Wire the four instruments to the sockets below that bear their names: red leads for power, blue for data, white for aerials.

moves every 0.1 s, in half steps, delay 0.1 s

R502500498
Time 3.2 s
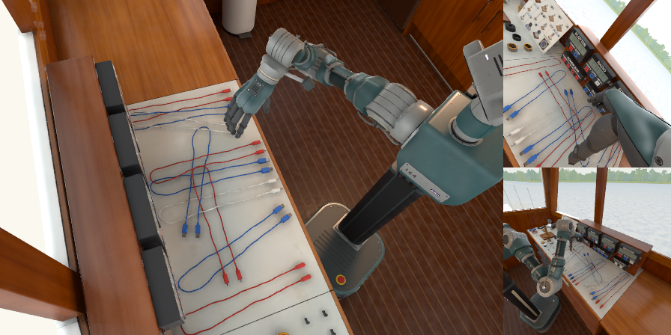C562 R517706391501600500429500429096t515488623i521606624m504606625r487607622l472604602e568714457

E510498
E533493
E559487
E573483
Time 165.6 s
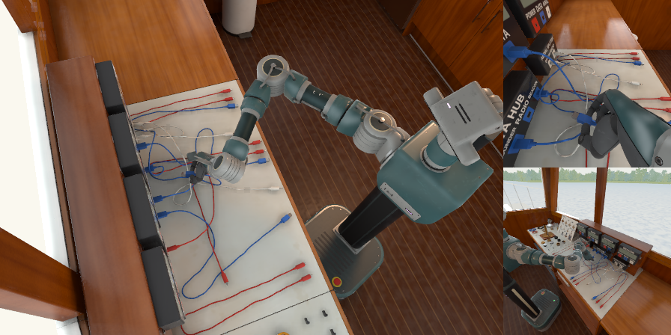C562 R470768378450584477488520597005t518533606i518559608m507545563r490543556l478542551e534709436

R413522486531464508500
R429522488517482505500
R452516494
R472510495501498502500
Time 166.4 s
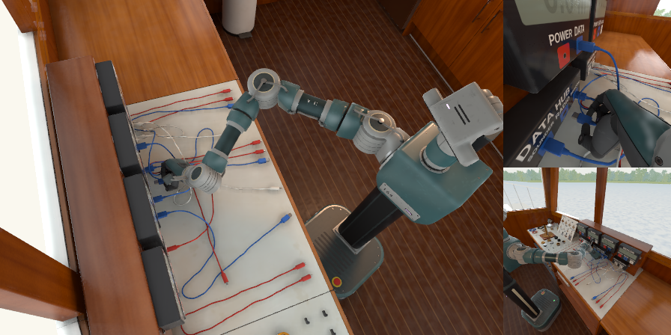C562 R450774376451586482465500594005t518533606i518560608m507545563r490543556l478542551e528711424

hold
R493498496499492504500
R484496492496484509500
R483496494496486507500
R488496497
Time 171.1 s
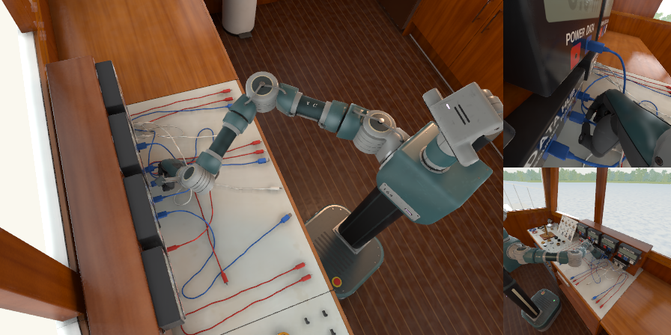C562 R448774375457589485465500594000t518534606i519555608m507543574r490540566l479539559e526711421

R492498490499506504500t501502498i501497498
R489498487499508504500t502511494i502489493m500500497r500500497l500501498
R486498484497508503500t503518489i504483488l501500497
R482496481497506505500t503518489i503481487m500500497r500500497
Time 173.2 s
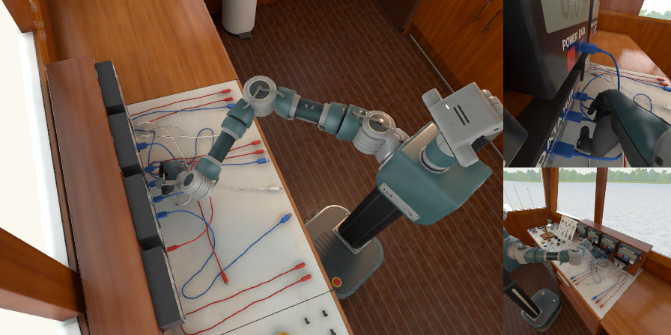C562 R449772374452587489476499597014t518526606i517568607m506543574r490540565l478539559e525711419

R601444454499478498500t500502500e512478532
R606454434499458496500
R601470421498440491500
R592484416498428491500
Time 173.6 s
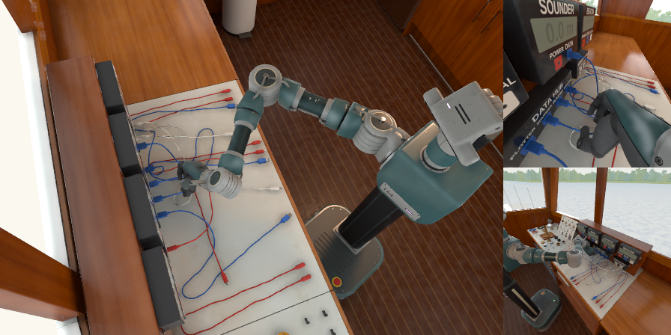C562 R468761366455587482462500593012t517528606i517566608m506543574r490540566l478539559e528708426

R582492414498418491500
R576500414500414494500
R570506413499412498500
R565514409496410499500
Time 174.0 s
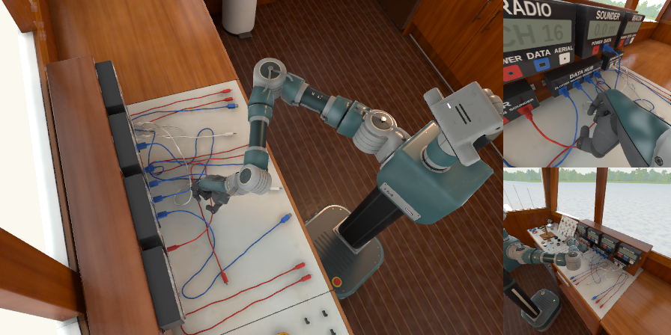C562 R486760348475589462420504560012t518528606i517566608m506543574r490540566l478539559e531707431

R557520405495410503500
R554528404492410506500e497504497
R543540404490414508500e490504483
R532548407487424509500
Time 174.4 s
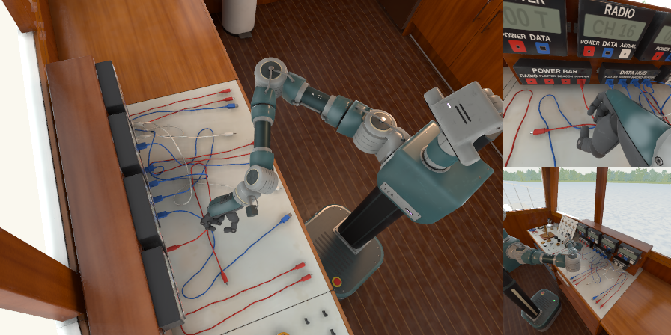C562 R498764328502588452400503501012t518528606i517566608m506543574r490540566l478539559e532708432

R516554422490444508500
R503554441495466505500
R493542465498486501500
R490528483
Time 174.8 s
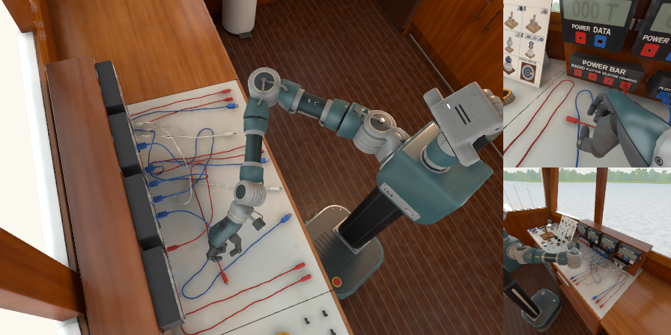C562 R502774312518585451408497461012t518528606i517566608m506543574r490540566l478539559e527711424

R493514494
R499506498
hold
hold
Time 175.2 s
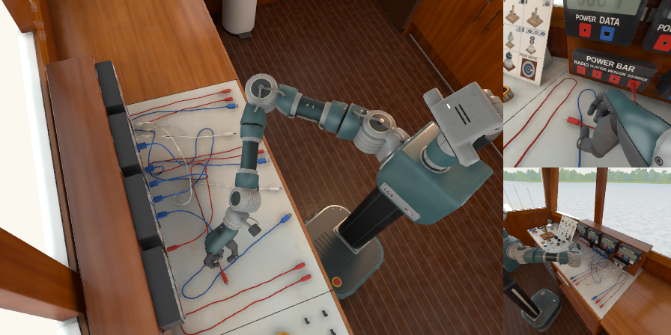C562 R501778310519585451409497460012t518528606i517566608m506543574r490540566l478539559e526713421

hold
R505508474
R506518454498500500500
R507530456
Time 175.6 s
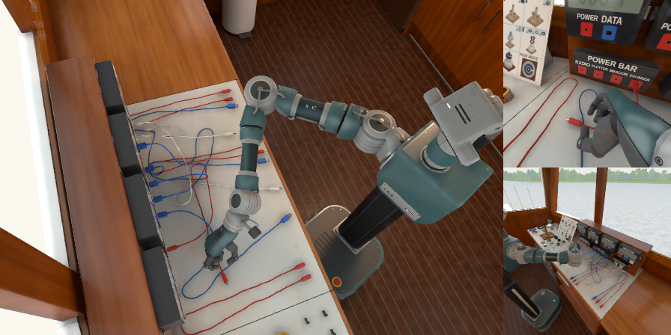C562 R501779307519585451408497460012t518528606i517566608m506543574r490540566l478539559e526713420

R505538479
R505536495499502502500
R504528499
R502522501
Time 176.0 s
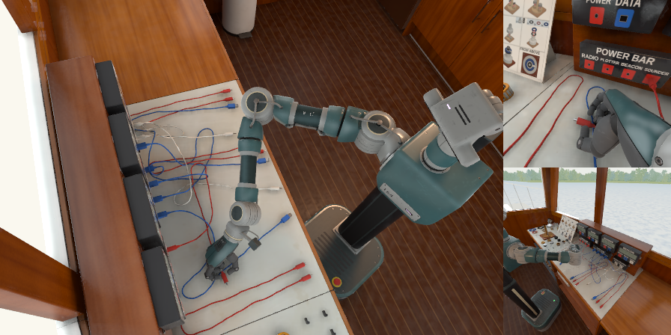C562 R501786303518585450408496460012t518528606i517566608m506543574r490540566l478539559e524718413

R502516501
R502510500
hold
R502502499500500500500
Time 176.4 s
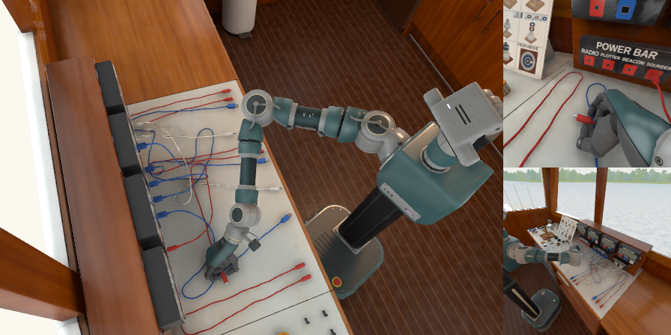C562 R501789303518585450408496460012t518528606i517566608m506543574r490540566l478539559e524720413

hold
Rt499501500i500498500
Rt500504500i501495500
R500502498
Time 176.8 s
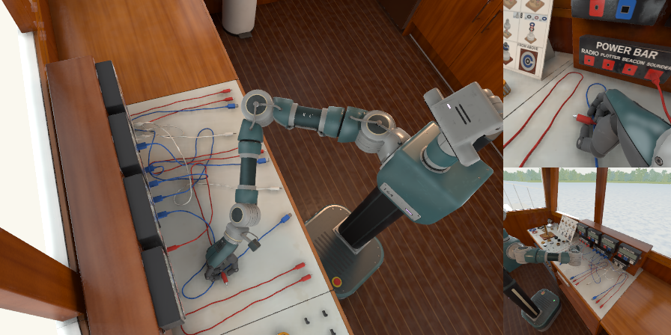C562 R501789303518585450408496460011t518528606i517565608m506543574r490540566l478539559e524720413

R498502500t500504500i501495500
Ri500495500
Rt499502500i500495500
Rt499502500i500495500
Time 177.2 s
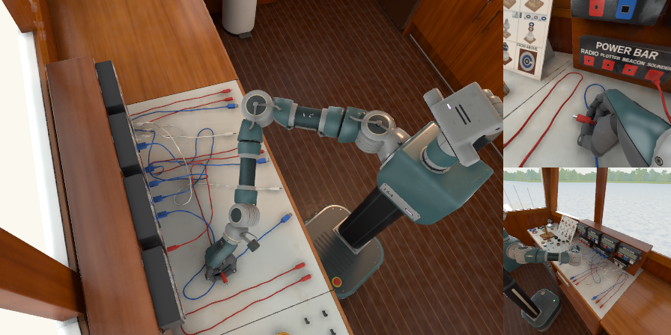C562 R500789302518585450408496460004t518533606i518560608m506544574r490540566l478539559e524720412

R504500499t499498500i500499499
R504498499t500503499i501495498r500500499
R504490499t501508496i502491495m500500497r500500497l501500498
R504478501t501511495i502489494e498480506
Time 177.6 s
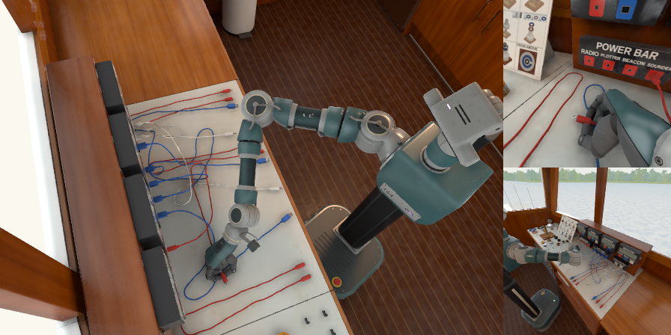C562 R501789302518585450408496460003t517533606i519558608m506544574r490540565l478539559e524720412

R506464508t501508496i501492496m500500497r500500497l501501497
R510452517t500504498i500495498m500500497r500500497
R510432542502506501500i501495498m500500497l501500498
R506410566502512501500m500500497r500500497l500500498
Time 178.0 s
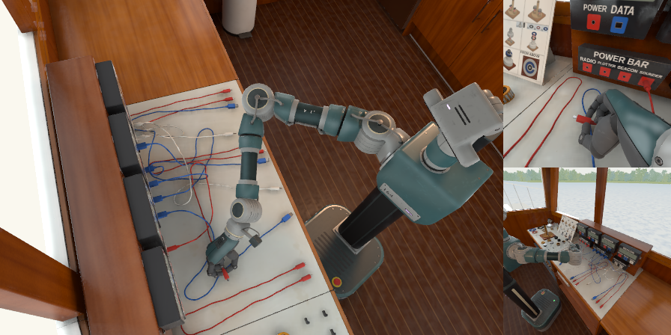C562 R502781305518585450408496461002t518534606i518557608m506544570r490540562l479540556e524716415

R496404586504528501500m500500497l500500498
R486412595506542502500t500506497i501493496m500500497r500501497l500500498
R476424599505554503500t501507497m500500497l500501498
R468436601505560503500t501508496i502491495m500500497r500501498l500501498
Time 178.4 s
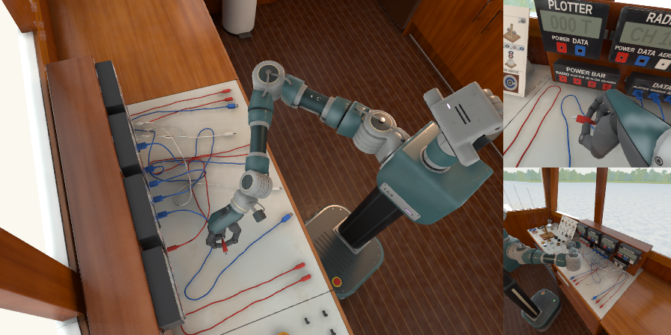C562 R500763323506586449402496482002t518534606i518557608m506544566r490540559l479540554e531709430

R461444602504566501500t501509496m500501498l500501498
R456450600504570501500t501510495i502490494r499501499
R450456597501572502500m500501499
R446464596500572502500t501511495i502489494r499501499
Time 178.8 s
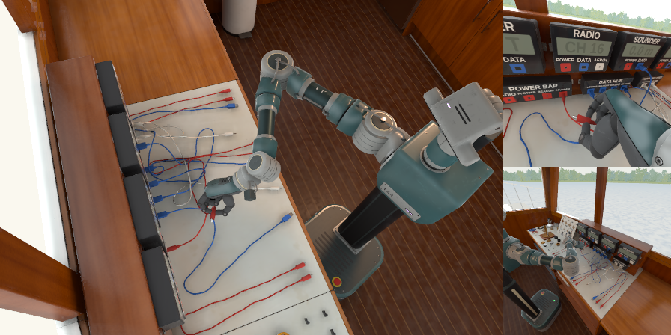C562 R490752343482587454404495528002t518534606i519557608m506545563r490541557l478541551e536708439

R441468594498572501500r500501499
R433470592496572501500
R426476588496570501500
R419482582494566499500
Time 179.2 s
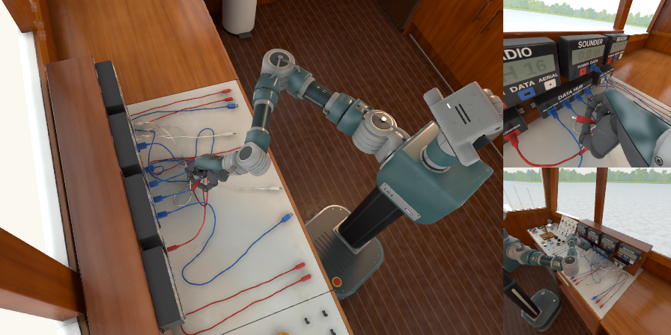C562 R477746363462586466430497571002t517534606i521557608m506545563r490542556l478541551e537707440

R409490574496558499500
R403496562496548499500
R413502542498532500500
R428506523500516502500
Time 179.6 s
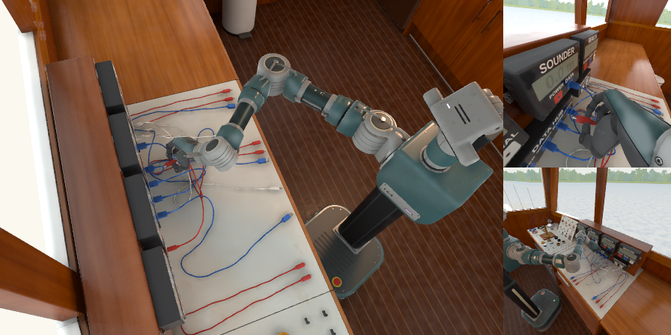C562 R457744378453586480461500592002t517534606i521557608m506545563r490542556l478541551e533707435

R450506510
R468504502
R486502498500500500500t502510495i500490495r500501499
R494500498t502507497i499493497l500501499
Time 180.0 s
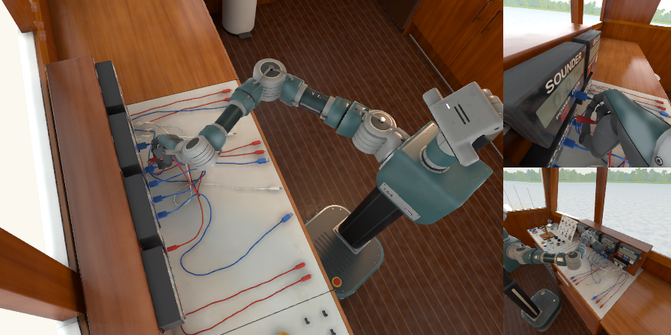C562 R447746380452586482465500594002t517534606i521557608m506545563r490542556l478541551e530707430

Rt502505497i499495497
hold
hold
Rt500505498
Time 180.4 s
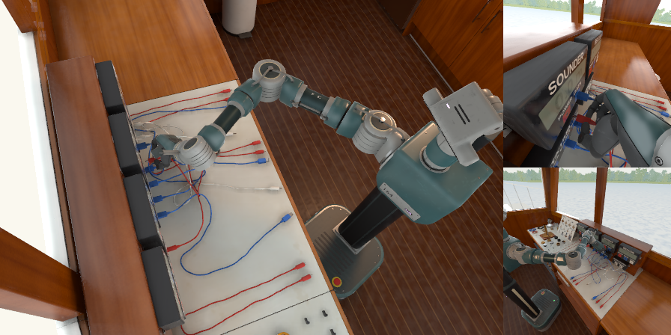C562 R446746380452586482465500594002t519534606i519557608m506545563r490543555l478542550e530707429

hold
hold
hold
hold
R499494496500500502500
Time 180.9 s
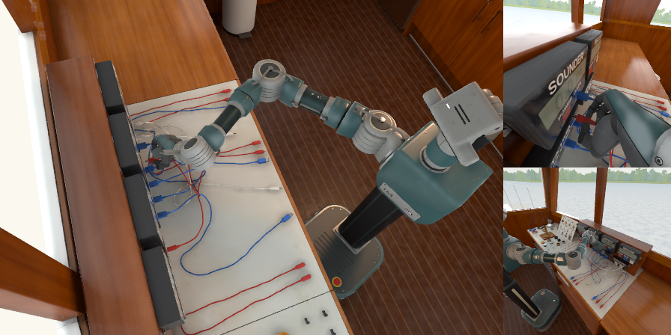C562 R446746380452586482465500594002t519534606i519557608m506545563r490543555l478542550e530707429

R496490491
R494492490500498502500
R493496494
R493498496
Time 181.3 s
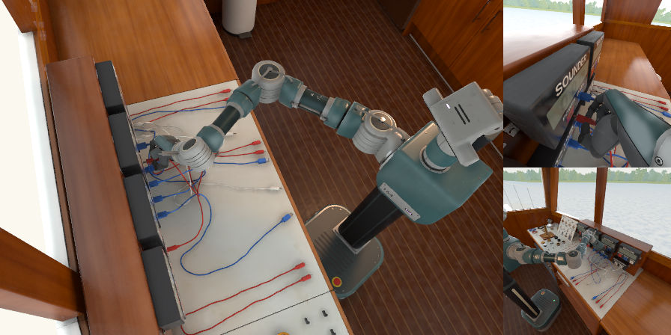C562 R445745379451585481465500593002t519534606i519557608m506545563r490543555l478542550e529707428

R495496497
R497498497
R499498498
R499498498i501494497
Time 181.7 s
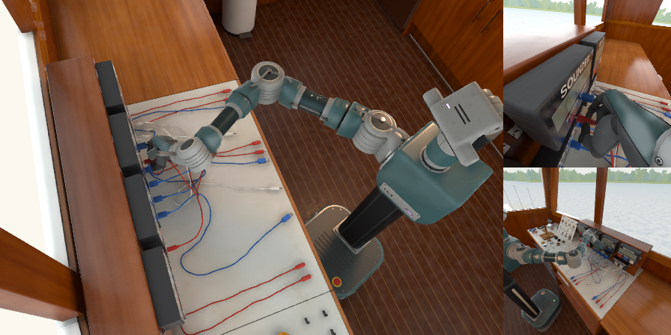C562 R443745378451585481464500593002t518534606i519557608m506545563r490543555l478542550e529707427

Rt501507497i501493497
Rt501508496i501492496
Rt501509496i501491495
Rt501510495i502490494
Rt501511495i502489494
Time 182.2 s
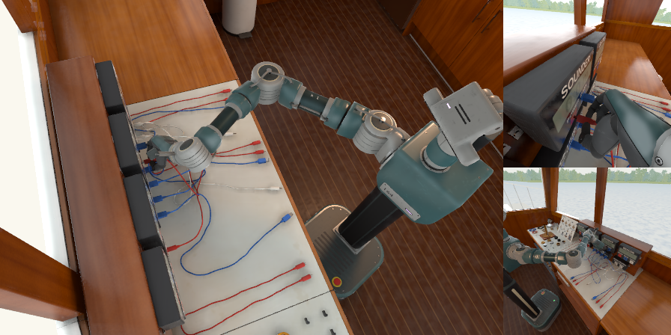C562 R443745378451585481464500593002t518534606i518557608m506545563r490543555l478542550e529707426

Rt502514493i503486492r500500501l501499501
R498496493500502500500t503524485i505478484m500500501r500500502l501499502
R495494488500504502500t505531476i507472475r500500501l501499501
R491494485497506503500i508471474
